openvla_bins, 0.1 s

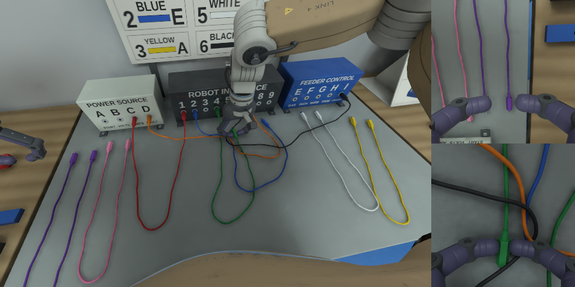R 64 -26 535, 0 60 80, -96 22 -17, 9, tips 0 -12 130, 0 14 131. L -389 36 333, 0 60 80, -98 14 -11, 23, tips 0 20 131, 0 -19 131. Base. Camera 415, 0 -60 -80

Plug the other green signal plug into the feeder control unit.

129 129 126 128 128 128 0 128 130 127 128 128 127 128 128 128 128 128 128 46 128 128 128 128 128 128 128 128 128
